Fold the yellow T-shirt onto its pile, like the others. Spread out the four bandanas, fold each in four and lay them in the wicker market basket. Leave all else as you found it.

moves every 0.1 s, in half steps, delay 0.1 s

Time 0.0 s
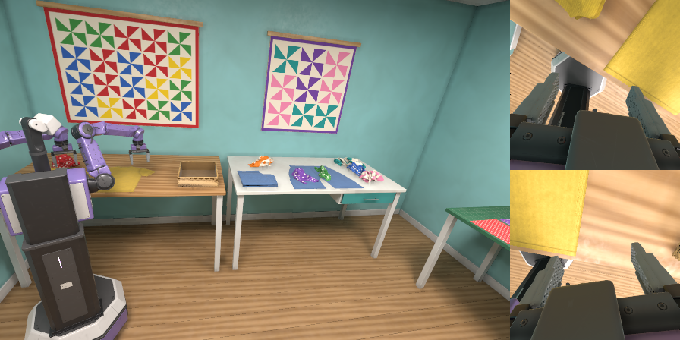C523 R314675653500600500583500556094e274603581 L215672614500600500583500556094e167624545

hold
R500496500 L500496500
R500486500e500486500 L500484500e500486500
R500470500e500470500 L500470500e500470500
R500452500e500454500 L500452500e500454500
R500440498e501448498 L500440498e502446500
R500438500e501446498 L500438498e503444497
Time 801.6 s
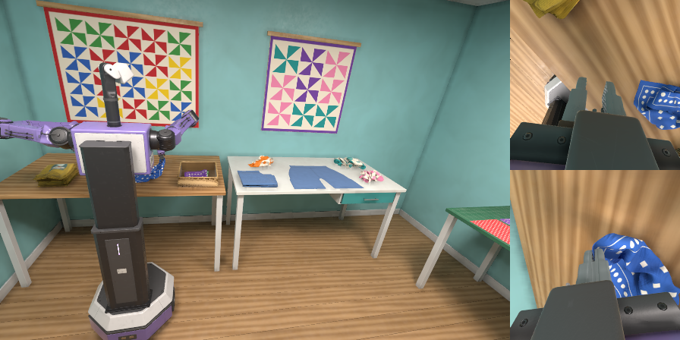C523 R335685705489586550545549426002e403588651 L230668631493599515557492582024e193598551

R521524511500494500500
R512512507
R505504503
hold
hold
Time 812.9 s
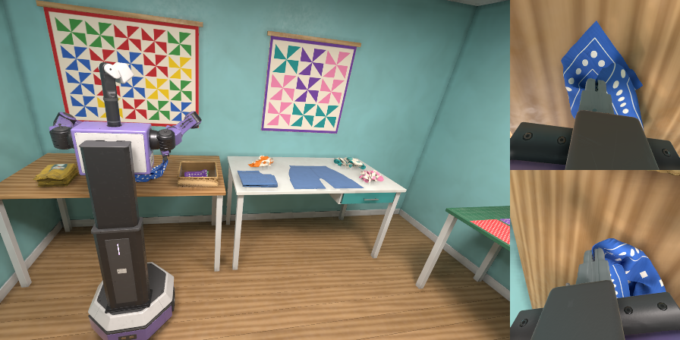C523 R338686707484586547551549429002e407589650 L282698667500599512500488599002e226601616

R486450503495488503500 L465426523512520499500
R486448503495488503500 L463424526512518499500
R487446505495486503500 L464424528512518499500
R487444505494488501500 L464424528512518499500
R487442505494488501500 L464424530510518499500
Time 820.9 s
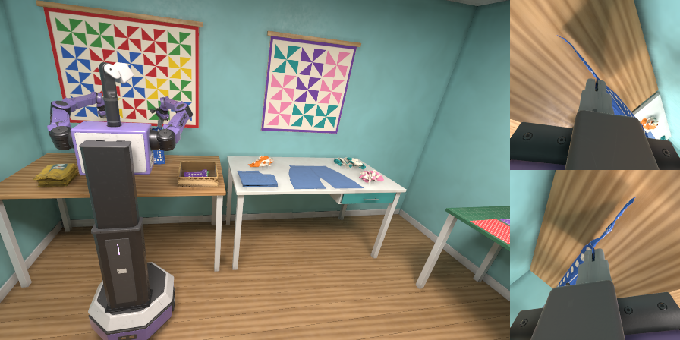C523 R324628730466591524575542449002e393579650 L243628714524591535551458575002e225585612

R505532478 L503532479
R507530463498500500500 L505530464
R510522450 L509522452
R513514445 L510516444
R512512443500500498500 L512514443498500500500
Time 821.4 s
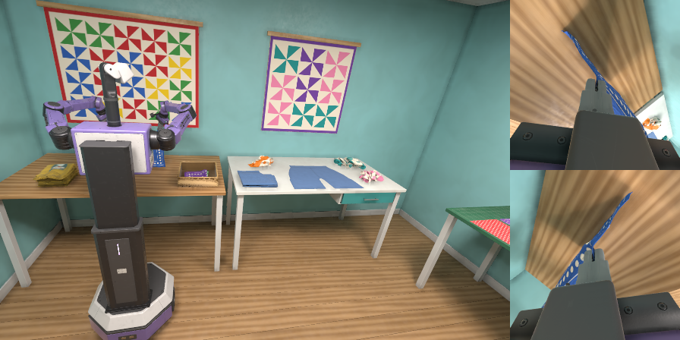C523 R325634724465591523575542449002e399579649 L244634708524591535551458575002e219585607

R511518446 L510518444
R510524448 L510524448
R510532452e531492486 L509530452
R509534454 L510534456
R508538459 L508538459
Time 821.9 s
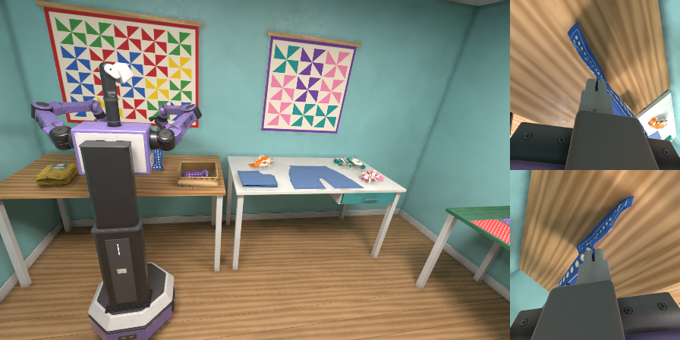C523 R327639712466591523575541449002e409577646 L246639697523591534551458575002e211585598

R506534466 L506536466
R504528476 L504528476
R503516487 L503516487
hold
hold
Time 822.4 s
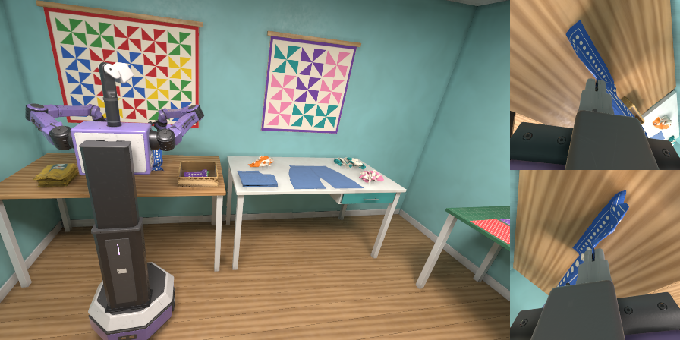C523 R328645706466591523575541449002e413578644 L248645691524591534551459576002e206587593

hold
hold
L500500500
hold
hold
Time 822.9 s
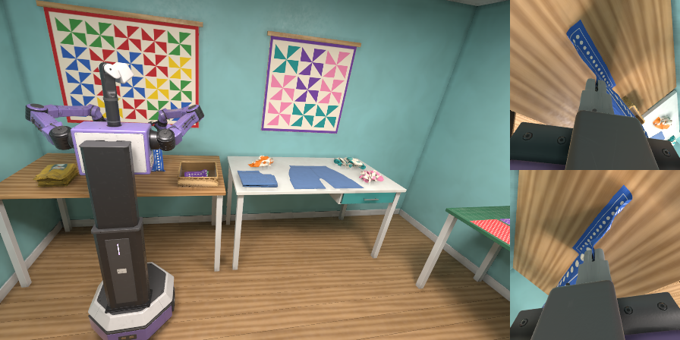C523 R328645706466591523575541449002e413578644 L248645690524591534551459576002e206587593

hold
hold
hold
hold
hold
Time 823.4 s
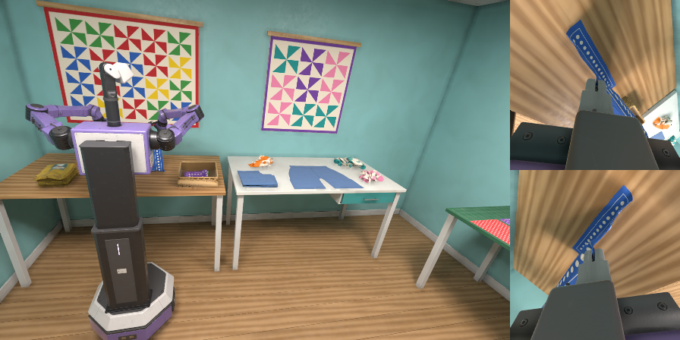C523 R328645706466591523575541449002e413578644 L248645691524591534551459576002e206587593

hold
hold
hold
hold
hold
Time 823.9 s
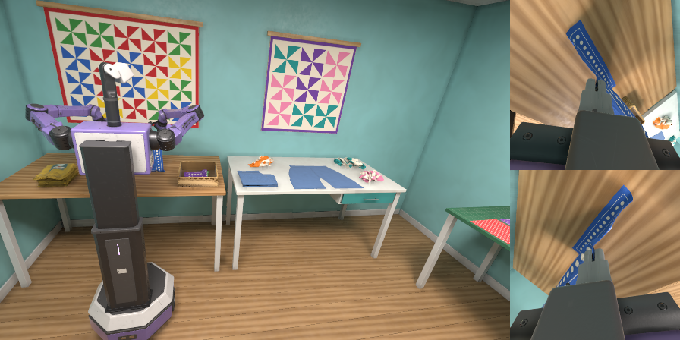C523 R328645706466591523575541449002e413578644 L248645691524591534551459576002e206587593

hold
hold
R504510491 L502510491
R505522480 L503522481
R508540465 L506540466
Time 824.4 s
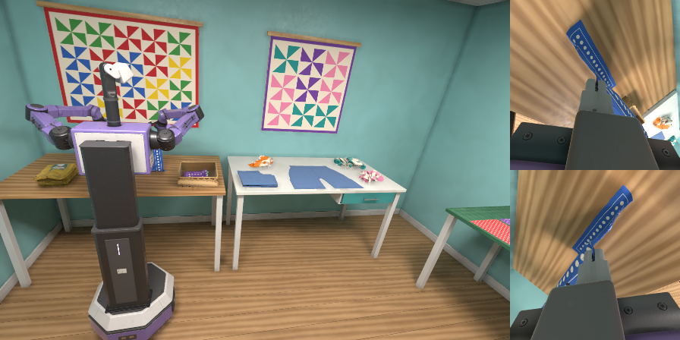C523 R328646705466591523576541449002e413578644 L248646690524591534551459576002e206587593

R509550454 L507550455
R511558448 L510558448502500500500
R511560446500500502500 L511560446
R511560446 L511560446
R511560446 L511560446
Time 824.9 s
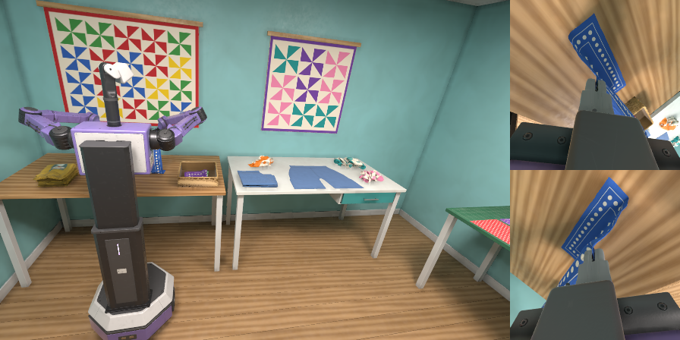C523 R330657695465591524575542449002e418580643 L250657680524591535551458575002e202591587

R513560445 L511560446502500500500
R513560445 L511560446
R511558446 L509560444
R511558446502500501500 L509558444
R511558446 L510558444
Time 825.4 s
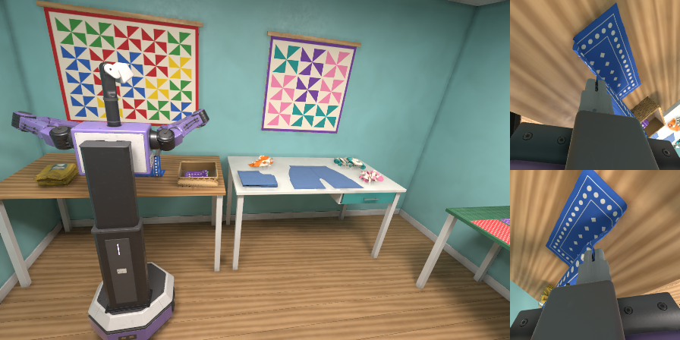C523 R333670683465591524575542449002e421583642 L252671668524590536551457575002e198596580

R513560445 L511560446
R511560446 L511560446
R511562446 L509560446
R511560448 L510562448
R511562448 L510562448502500500500
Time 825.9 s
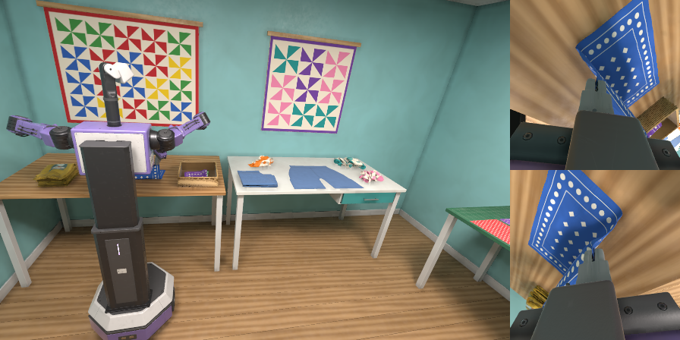C523 R335684671464590525575544449002e423587642 L254684656524590536551457575002e196600575

R511562448 L510562448
R510562448 L510562448
R511562448 L510562448
R511560448 L511562448
R511558446 L511560446e498530484
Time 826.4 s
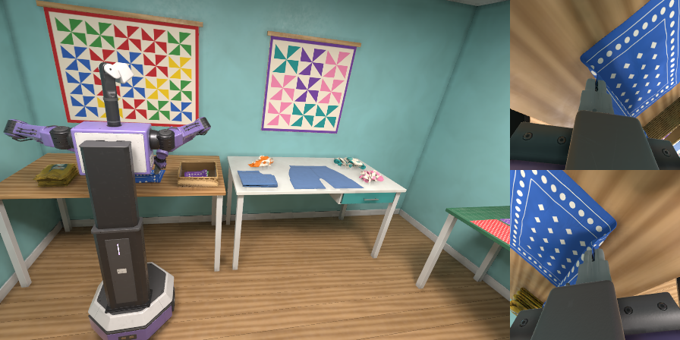C523 R338699659464590524575543449002e424598644 L257699643524590537551456574002e194606571

R512556443 L510556444
R513554439 L511552439
R513550437e511554493 L511548437
R514544433 L514544433
R514538433500500502500 L513538431500500498500
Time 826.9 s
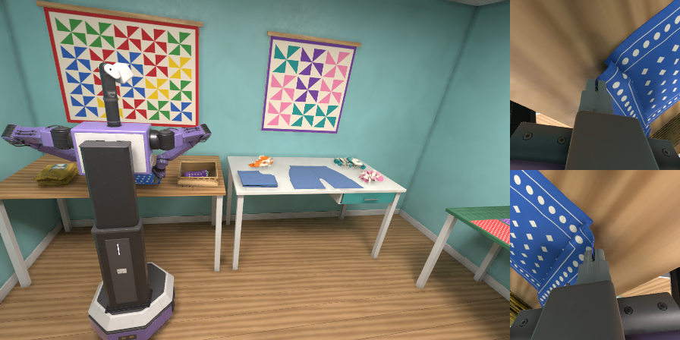C523 R340710647464590525575543449002e425607644 L259710632524590537551456574002e194611567

R512526435503500503500 L512528435501500498500
R510518444 L510520444503500497500
R509512454503498503500 L508512457
R506508467 L506508467503500497500
R505506480500500502500 L503504481
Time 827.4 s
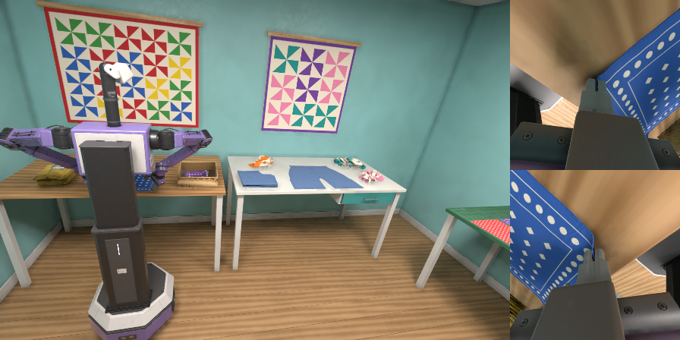C523 R342715634461588526574547451002e428617641 L261715619526589538550454573002e193615560

L502502491
hold
hold
hold
R500498502497500497500 L501494504496498501500
R499492504493502496500 L501486506494498501500
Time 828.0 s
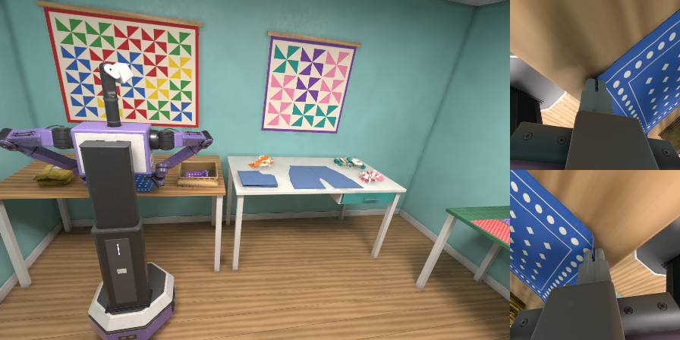C523 R342715633461588526573547450002e428617640 L262715617526589538549453574002e193615559

R496482509490504494500 L501474510490496501500
R496474516486506495500 L500466515488494501500
R495464520482510494500 L499458521483490498500
R494458524478512493500 L499452527479486497500
R493454529474516494500 L498448532476482494500
